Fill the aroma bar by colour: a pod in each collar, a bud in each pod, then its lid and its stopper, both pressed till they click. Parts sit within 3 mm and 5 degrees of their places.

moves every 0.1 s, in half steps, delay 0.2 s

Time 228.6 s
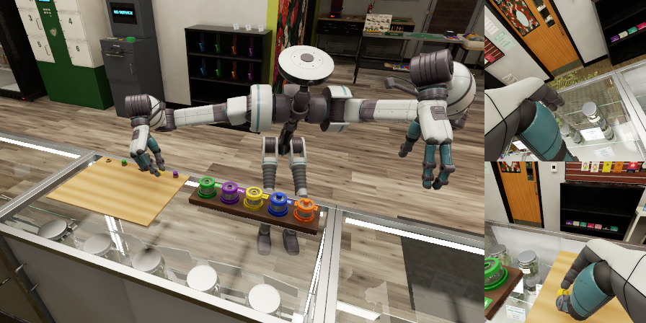C533 R424650468549586484468500405004t522540653i524574655m509555584e399663599 L617604412500600500499500600119t521514652i530370654m506370654e693605504

R455506496487500464500
R460508496487500467500
R466514496488500470500
R472518497490500475500
R480522499495500484500
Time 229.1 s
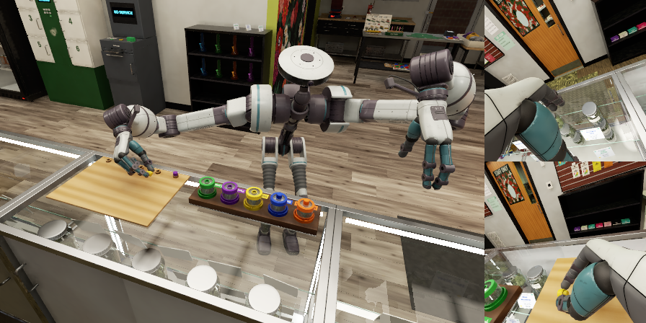C533 R414650466572565476468500405004t522540653i524573655m509555584e402673602 L617604412500600500499500600119t521514652i530370654m506370654e693605504

R487520498497502492500
R494518499
R498518499
R500514500
R500512500
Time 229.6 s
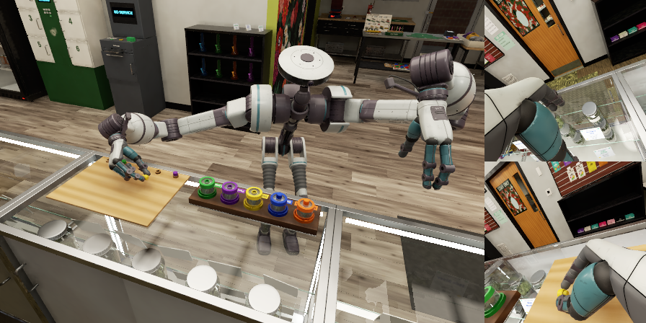C533 R410655466578556473467500405004t522540653i524574655m509555584e404679603 L617605412500600500499500600119t521514652i530370654m506370654e693605504

hold
hold
R500500500
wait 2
Re496486507
R499500502e493474514
Re491466518
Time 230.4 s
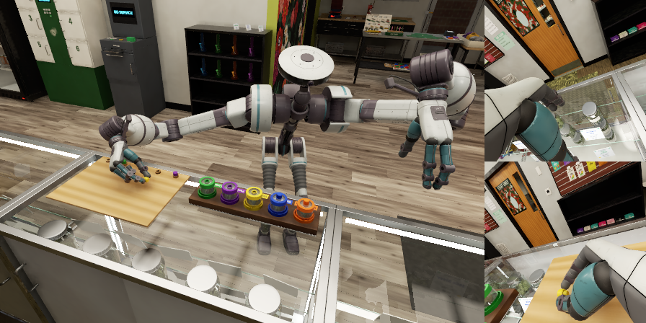C533 R410657466578556473467500405004t522540653i524574655m509555584e404680604 L617605412500600500499500600119t521514652i530370654m506370654e693605504

Re492466516
Re493468514
Re493468514
Re493466514
Re494466513
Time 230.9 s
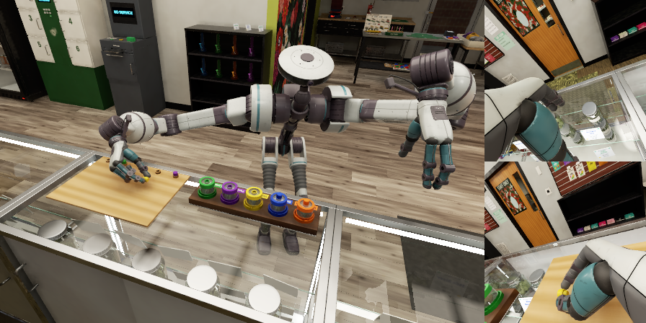C533 R410657466578556473468500405004t522540653i524574655m509555584e403673608 L617604412500600500499500600119t521514652i530370654m506370654e693605504

Re496470513
R499500502e496474512
Re496472509
Re496470509
Re496468509
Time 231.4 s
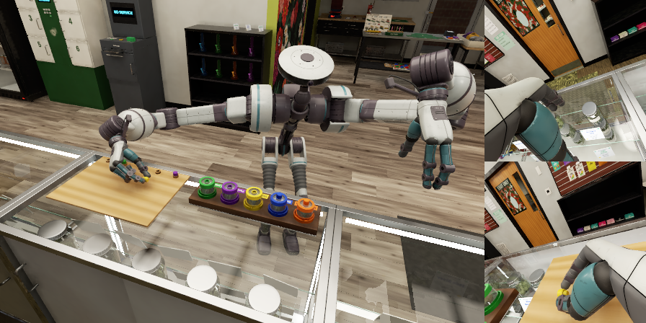C533 R410657466578556473467500405004t522540653i524574655m509555584e401665611 L617605412500600500499500600119t521514652i530370654m506370654e693605504

Re496470507
R499500502e497476505
Re497474505
Re497474505
Re498474508
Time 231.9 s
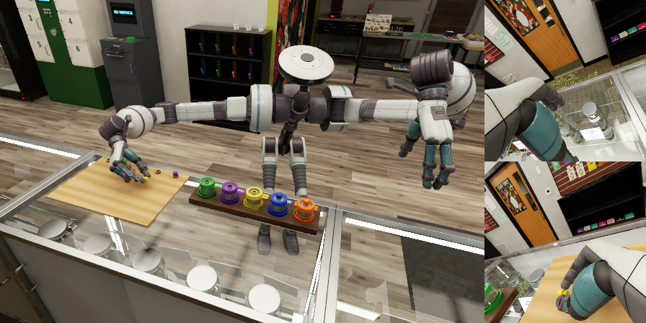C533 R410657466578556473468500405004t522540653i524574655m509555584e400658614 L617604412500600500499500600119t521514652i530370654m506370654e693605504

Re498476504
Re498476504
Re498474504
Re498474504
Re498474504
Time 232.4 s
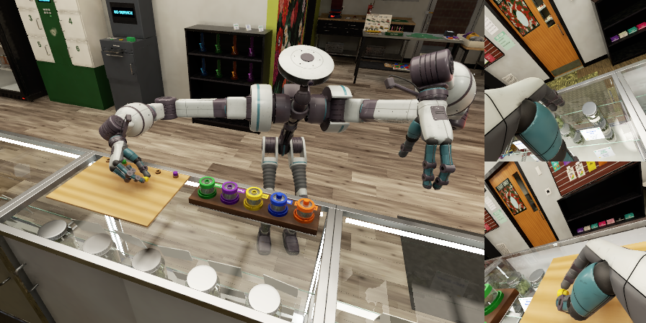C533 R410657466578556473468500405004t522540653i524573655m509555584e400651615 L617604412500600500499500600119t521514652i530370654m506370654e693605504

Re498476504
R499500502e500474504 Le498498499
Re501474503 Le500502500
Re500478500
R500498500e499480497
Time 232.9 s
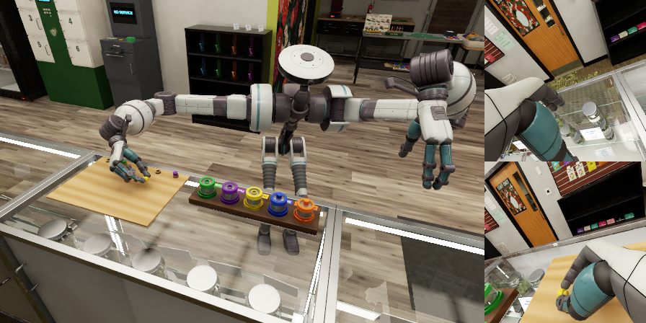C533 R410657466578556473468500405004t522540653i524573655m509555584e400645617 L617605412500600500499500600119t521514652i530370654m506370654e693605504

hold
R500498500500500500500
hold
hold
R500508500
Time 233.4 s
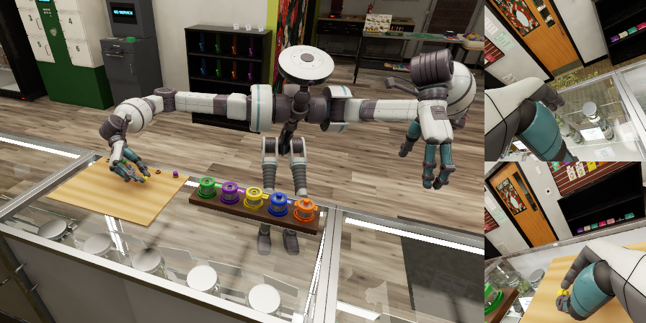C533 R410657466579556473468500405004t522540653i524574655m509555584e400641617 L617604412500600500499500600119t521514652i530370654m506370654e693605504

R500516500
R499522502e499514497
R497524501e500518500
R498520499e500518500
R500516500e499514497
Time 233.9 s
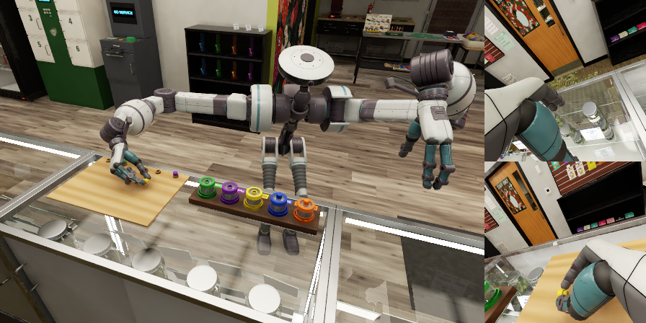C533 R410660466578556473468500405004t522540653i524573655m509555584e400642617 L617605412500600500499500600119t521514652i530370654m506370654e693605504

R502512501e500510500
R500508500e498510499
Re500508500
hold
hold
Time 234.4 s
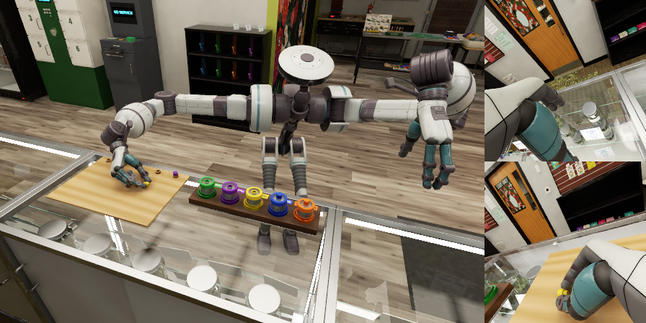C533 R410663466578556473468500405004t522540653i524573655m509555584e400646617 L617604412500600500499500600119t521514652i530370654m506370654e693605504

hold
Rt500502500i500498500
Rt501500500i500499500
Rt500499500i500501500
hold
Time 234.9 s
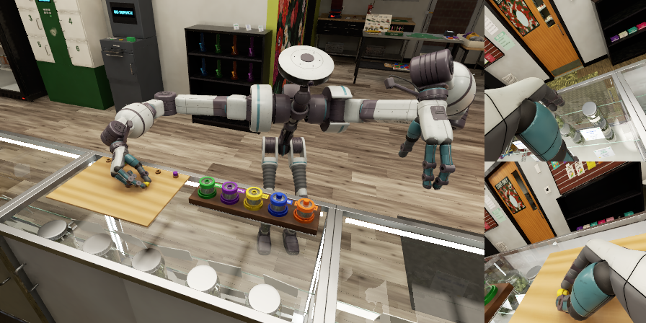C533 R410663466578556473468500405004t522540653i524574655m509555584e400646617 L617604412500600500499500600119t521514652i530370654m506370654e693605504

Rt500499500i500502500
Rt500499500
Rt499495500i499505500
Rt500491500i499510499m500499504
Rt499490500i498511499m500498505
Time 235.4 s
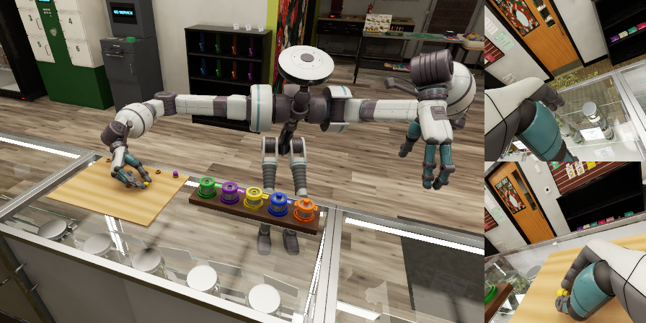C533 R410663466578556473468500405007t522538653i524576655m509555584e400646617 L617605412500600500499500600119t521514652i530370654m506370654e693605504

Rt500494500i499508500m500498505
Rm500500503
Rm500500503
Rm500501502
Rm500501502
R499498502
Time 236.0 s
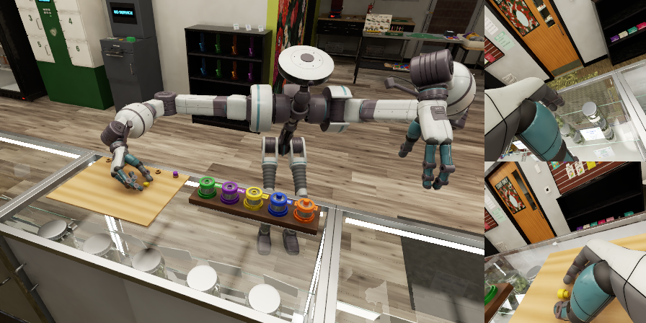C533 R410663466578556473468500405022t521528653i522587655m509553591e400646617 L617605412500600500499500600119t521514652i530370654m506370654e693605504

R497490501
R495478502
R492464503
R491456504
R492454503
R495464502501500503500
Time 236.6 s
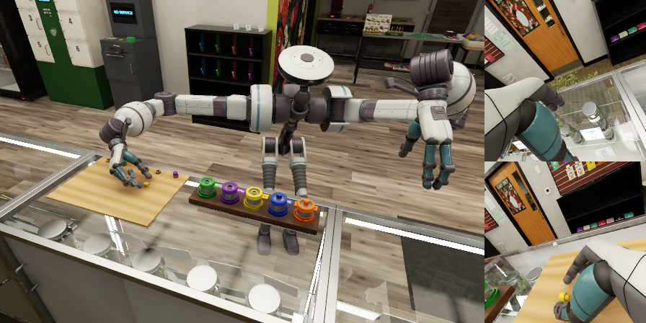C533 R409659466578556473468500405022t521528653i522587655m509554592e400646617 L617605412500600500499500600119t521514652i530370654m506370654e693605504

R497482501503500508500
R498492499505500516500
R500496500507500521500
R503492499511500528500
R504494500513500533500e497482487
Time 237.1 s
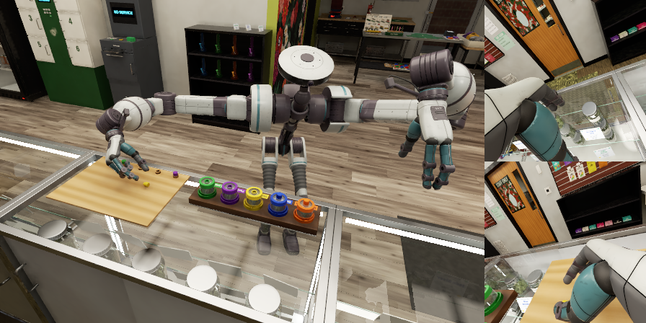C533 R408652467575561474468500405022t521528653i522587655m509554592e399646615 L617605412500600500499500600119t521514652i530370654m506370654e693605504

R505492498513500538500
R505492498513498538500
R505492498514500538500e495502470
R504492497514500538500
R504494497514500540500
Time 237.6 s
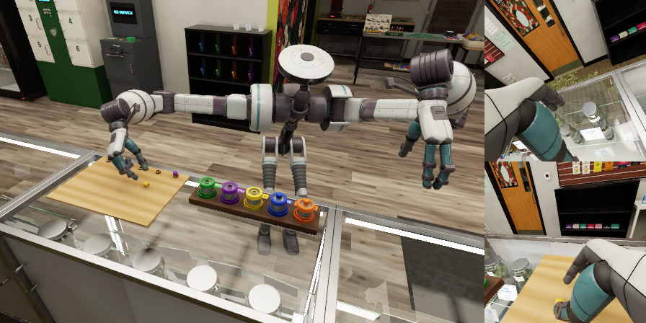C533 R408652467555581481468500405022t521528653i522587655m509554592e399642612 L617605413500600500499500600119t521514652i530370654m506370654e693605504

R505494498514498540500
R507494499514500538500
R507494499513500536500
R505496498513500533500
R505496498510498529500
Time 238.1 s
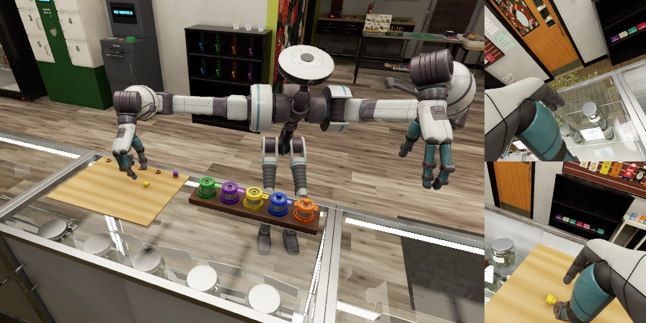C533 R408651467525596491468500405022t521528653i522587655m509554592e398641604 L617604413501600500499500600119t521514652i530370654m506370654e693605504

R503496499508500524500
R503498499507500517500
R501500498504500511500
hold
hold
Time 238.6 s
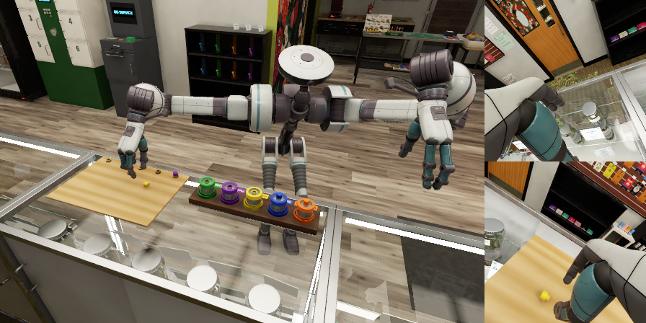C533 R408650467502600499467500405022t521528653i522587655m509554592e397640598 L617605412501600500499500600119t521514652i530370654m506370654e693605504

hold
R504500500504500504500
R507502499505502512500
R512504495508502520500
R514504494510502525500
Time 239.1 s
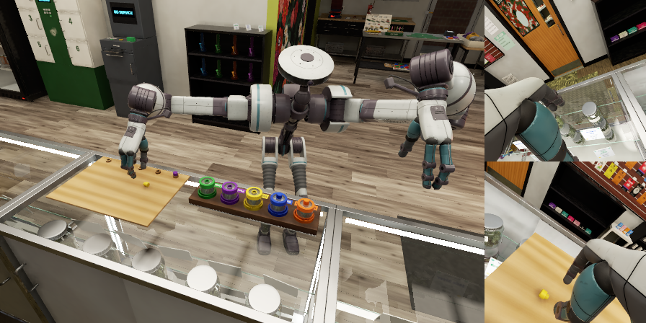C533 R408650467498600501468500405022t521528653i522587655m509554592e397640597 L617604413501600500499500600119t522514652i530370654m506370654e693605504

R517506493512502530500
R520508492513504536500
R521508490515504537500
R522508491515504537500
R520510492515504537500
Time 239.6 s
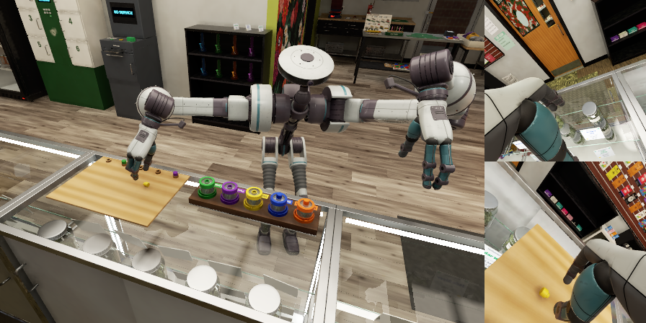C533 R411652466473596510465500406022t521528653i522587655m509554592e397638589 L617604412501600500499500600119t521514652i530370654m506370654e693605504

R520510492515504537500
R517506493513502533500
R514506494511502528500
R511506496508502520500
R508504497507502513500
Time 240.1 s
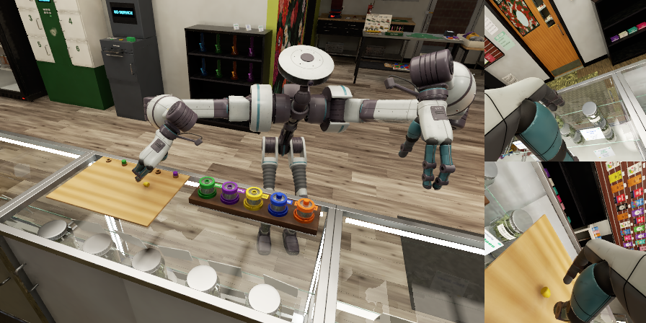C533 R414653465449583521462500407022t521528653i522587655m509554592e399637575 L617605412501600500499500600119t521514652i530370654m506370654e693605504

R503502499504500506500
hold
hold
hold
R503512499t500503500i501495500
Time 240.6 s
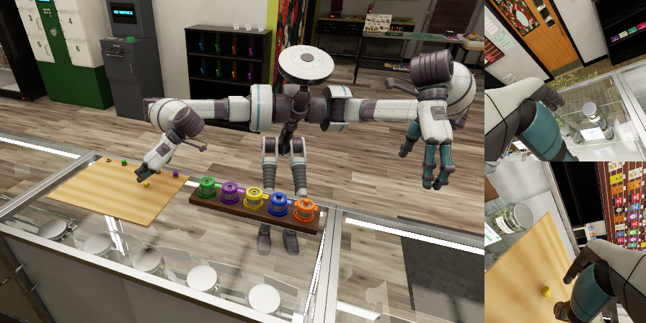C533 R415653464441577525461500408022t521528653i522587655m509554592e399636571 L617605412500600500499500600119t521514652i530370654m506370654e693605504

R504524500t500504500
R504534500t500504500
R503534499t500501500i500498499
R500532500t500504500i500495499m500500499
R499526502t500501500i499500500m499500501
R499518502t500501500i500498500m499500500
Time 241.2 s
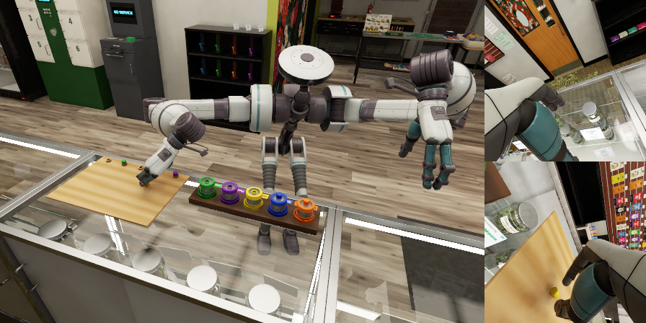C533 R416659464441577525461500408016t522532653i523582655m509554592e399637571 L617605412500600500499500600119t521514652i530370654m506370654e693605504

R499510502i500502500m500500501
hold
hold
hold
Rt500501500
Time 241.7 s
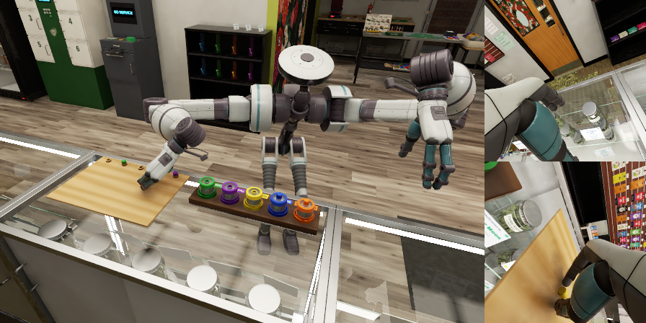C533 R416663465441577525461500408014t522533653i523581654m508554593e399638573 L617604412500600500499500600119t521514652i530370654m506370654e693605504

Rt500505500i500497500
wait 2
Rt499504500i500497500
Ri500497500
Rt499503500i500497500
Rt500504500i500497500
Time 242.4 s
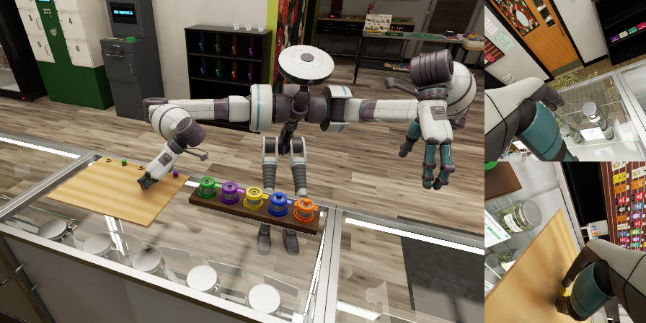C533 R416663465441577525461500408007t522538653i523579654m509554593e399638573 L617605412500600500499500600119t521514652i530370654m506370654e693605504

Rt500504500i500496500
Rt501500500i500499500
Rt501503499i501496499m500500498
Rt501505498i501495498m500499496
Rt501507498i501494498
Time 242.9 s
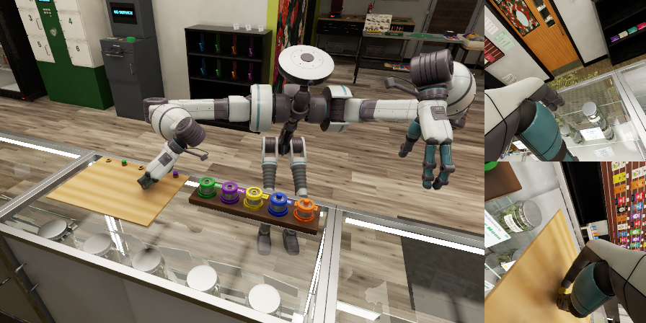C533 R416663465441577525461500408003t521542654i524576655m509554593e399638573 L617604412500600500499500600119t521514652i530370654m506370654e693605504

Rm500500496
Rm500500496
Ri501494499m500500496
R500498500t500507499m500500496
Rm500500496
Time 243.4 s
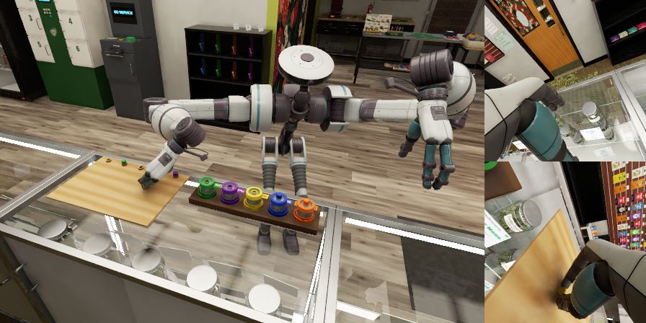C533 R416663465441577525461500408002t521542653i524575654m509554588e399638573 L617605412500600500499500600119t521514652i530370654m506370654e693605504

R501496498m500500496
R500494500
R500492500m500501497
R500488500
R500482500
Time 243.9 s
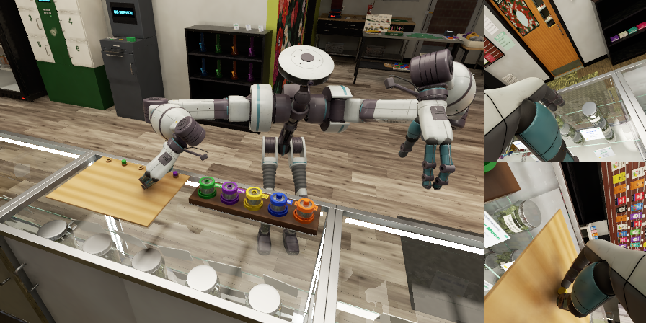C533 R416663464441577525461500408002t521543653i524575655m509554582e399638572 L617604412500600500499500600119t522514652i530370654m506370654e693605504

R500478500t501506498m500501499
R500474500
R504468497499500497500
R508462497497500492500
R518458495495500484500
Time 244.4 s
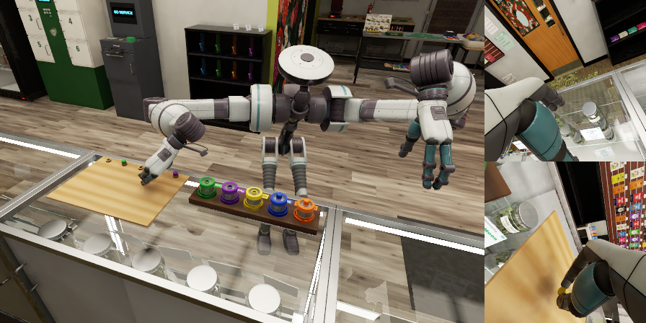C533 R416659465441577525462500408002t521543653i524575655m509555579e399637572 L617605412500600500499500600119t521514652i530370654m506370654e693605504

R528458494490500475500
R541462489487500469500
R552470486487500464500
R558476482487498464500
R560480483485498463500
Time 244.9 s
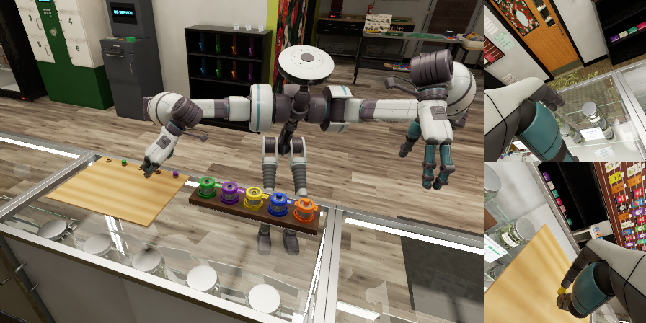C533 R422648463454587520462501408003t521542653i524575655m509556579e400635570 L617604412500600500499500600119t521514652i530370654m506370654e693605504

R560482483486498462500
R559480485486500462500
R559482485486500462500
R559484485486498462500
R559484485486498462500
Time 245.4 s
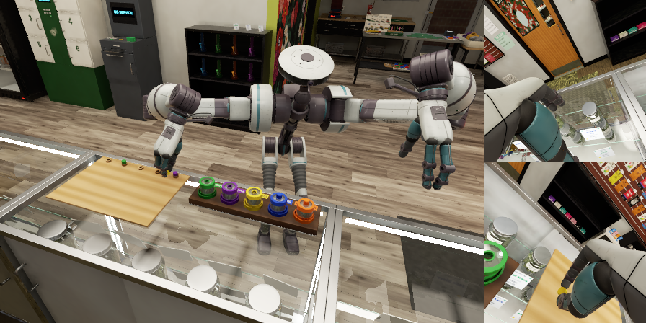C533 R438643458484598508463502407003t521543653i524575655m509556579e400633569 L617604412500600500499500600119t521514652i530370654m506370654e693605504

R557484484483498462500
R560488483483500462500
R562494484486500462500
R563498482486498462500
R563502482484498461500
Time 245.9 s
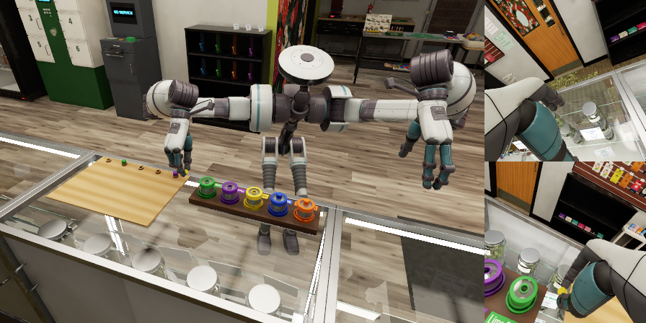C533 R453639454512599497465501406002t521543653i524575655m509556579e400633571 L617605412500600500499500600119t521514652i530370654m506370654e693605504

R562504484484498461500
R562504484486498462500
R562506484486498462500
R563506482484500461500
R563508482484500461500
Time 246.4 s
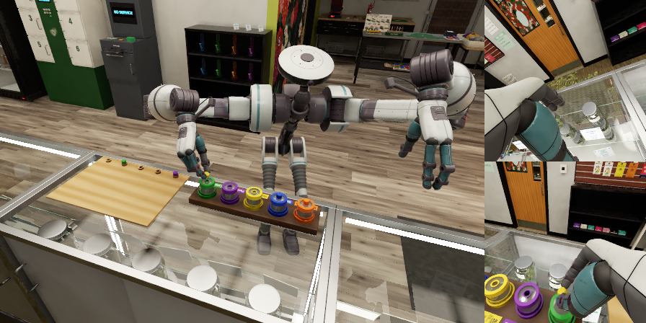C533 R472638449547587485467501406002t521543653i524575655m509556579e399635575 L617604412500600500499500600119t521514652i530370654m506370654e693605504

R563508482485498463500
R563508482489498472500
R563506482493500483500e502504474
R559504485e505504462 Le499504497
R552506486
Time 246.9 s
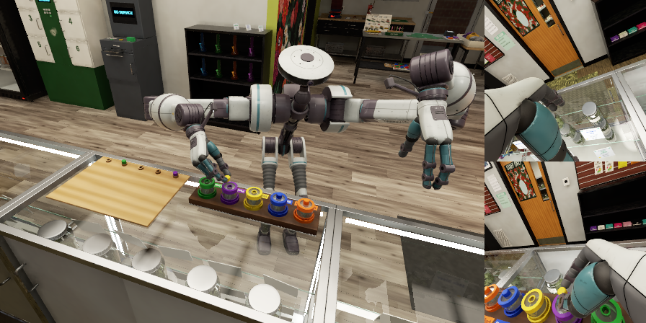C533 R489639445570567477469500405002t521543653i524575655m509556579e399636576 L617604412501600500499500600119t521514652i530370654m506370654e693605504

R544506488
R534506490
R521508493
R513510495
hold
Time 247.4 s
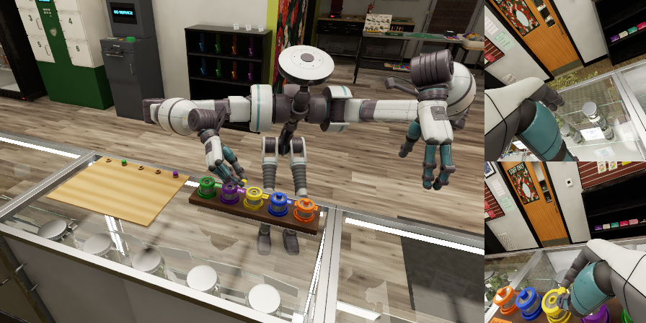C533 R502640441572565476468500405002t521543653i524575655m509556579e400636567 L617605412501600500499500600119t522514652i530370654m506370654e693606504

hold
R500502500
hold
hold
R512500495
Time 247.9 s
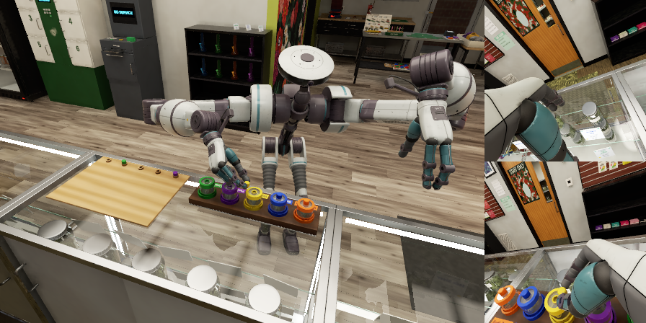C533 R504641441572565476468500405002t521543653i524575655m509556579e401636566 L617604412501600500499500600119t521514652i530370654m506370654e693606504

R524502492
R529504490
R525506490
R517506493t502506498
R511508496
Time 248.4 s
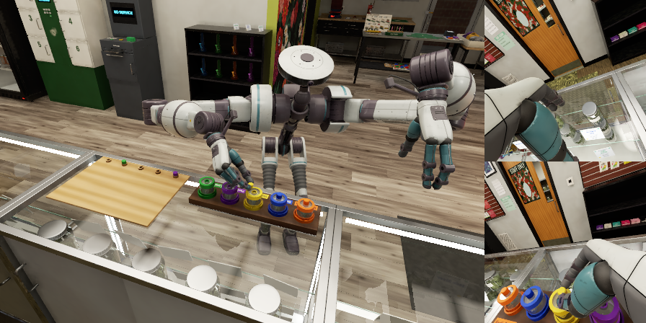C533 R507642440572565476468500405002t521543653i524575655m509556579e401636563 L617604412501600500499500600119t521514652i530370654m506370654e693606504

R503510499
R502510501
R500510500
R500508500
hold
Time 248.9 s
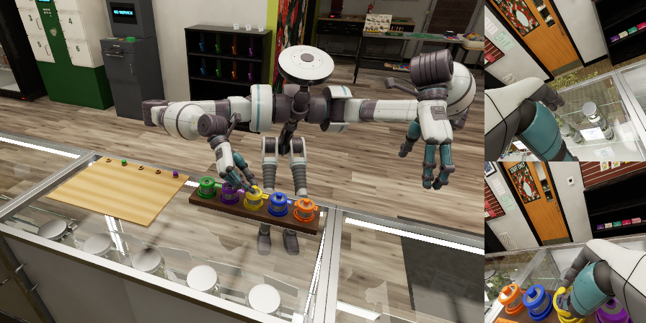C533 R510644439572565476468500405003t522542653i524575655m509556579e402636560 L617604412501600500499500600119t521514652i530370654m506370654e693606504

hold
hold
R500502500t500503499i500497499
R500504500t500499500i500499500
Ri500501500
hold
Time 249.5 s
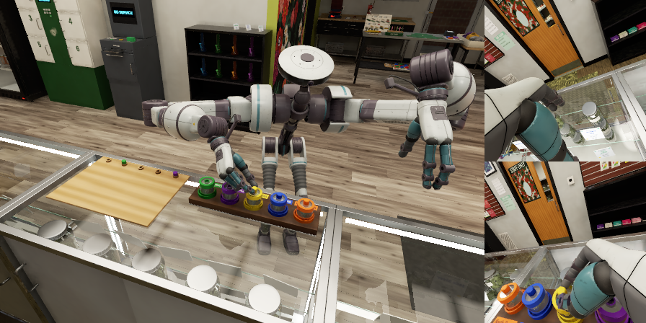C533 R510645439572565476468500405003t522542653i524575655m509556579e402636561 L617604412500600500499500600119t521514652i530370654m506370654e693606504

Rt499499500i500501500
Rt499498500i500502500
Rt499494500i499505500m500500501
R500498500t499489500i499508499m500501504
R500492500t498483500i498510499m500500507
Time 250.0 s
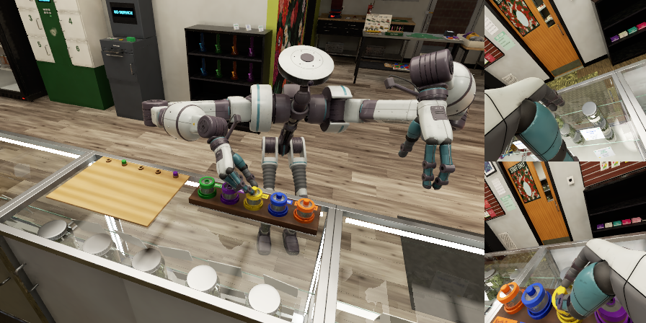C533 R510645439572565476468500405005t523541653i524577655m509556579e402636561 L617604412500600500499500600119t521514652i530370654m506370654e693606504

R497486501t498483500i499509500m500500507
R495480502503500508500t499493500i499505500m499500507
R492476503506500519500t500501500i500501500m499499506
R492472503509500527500m500499505
R490474502511500532500m500499504
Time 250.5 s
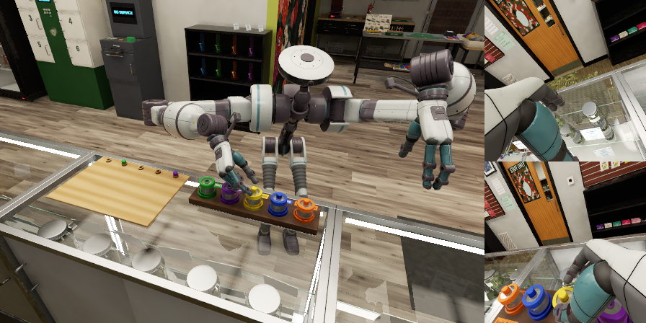C533 R509643439571566476468500405028t521523653i522589655m509556587e402635560 L617605412501600500499500600119t521514652i530370654m506370654e693606504

R487476505512500535500e515480456
R484478505512500535500
R484482505511500532500
R487484505511500528500
R489488504509500522500
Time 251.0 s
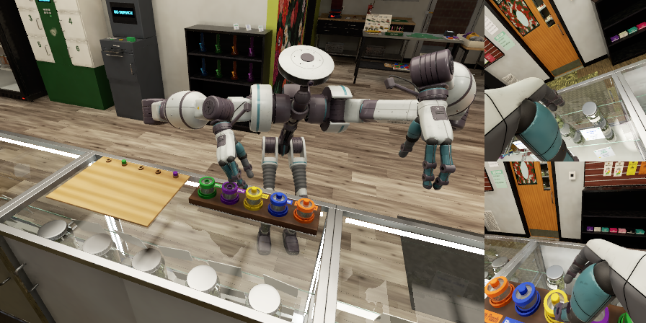C533 R505637440551584483468500405024t521527653i522589654m508554593e405630551 L617604412501600500499500600119t521514652i530370654m506370654e693605504

R492490503507500517500
R496496500504500511500
hold
R500500500
hold
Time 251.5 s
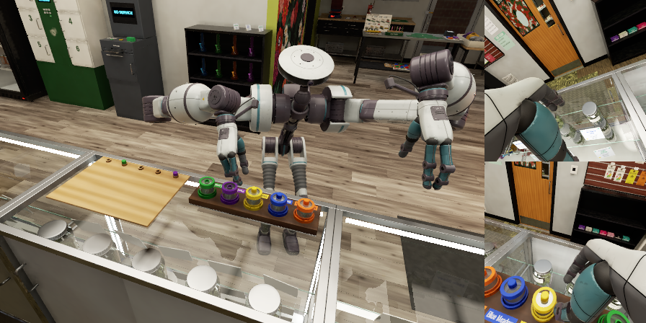C533 R502635441536592488468500405024t521527653i522589654m508554593e408625545 L617605412501600500499500600119t521514652i530370654m506370654e693605504

hold
Rt500500501i500502501m500500501
Rt500491502i501512502m499501512
Rt500476502i504525502m498516540
Rt500467500i508533500m499551557
Rt500468497i509528497m499566548
Ri508517497m502558522
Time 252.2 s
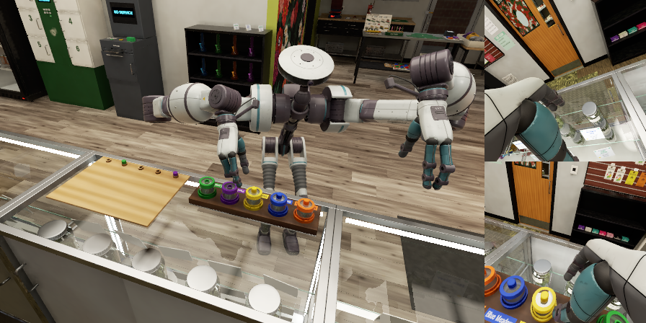C533 R502635441535593488468500405032t521523654i523596656m508554600e409625545 L617605412500600500499500600119t521514652i530370654m506370654e693605504

Rm503533503
Rm502515499
hold
R496498503t500503501i500494501m500494500
R490492506t500506501i500491501m500489500
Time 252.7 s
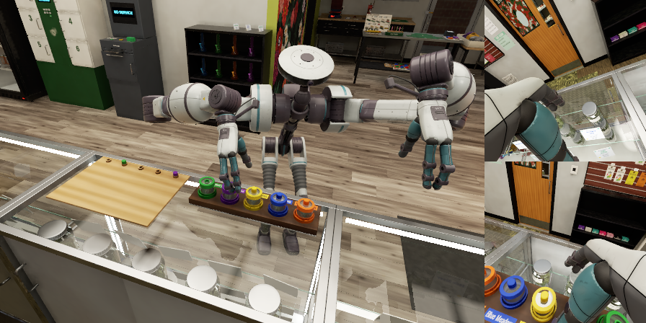C533 R502635441535593488468500405119t521487652i534630654m509626655e409625545 L617605412500600500499500600119t521514652i530370654m506370654e693605504

R478490513t500509501i500489500m500488500
R464496522t500511501i500490500m500490500
R447504534501500503500t500511500i500490500m500490500
R432510542502500510500t500511500i500490500m500490500
R422512548504500515500t500510500i500489500m500489500
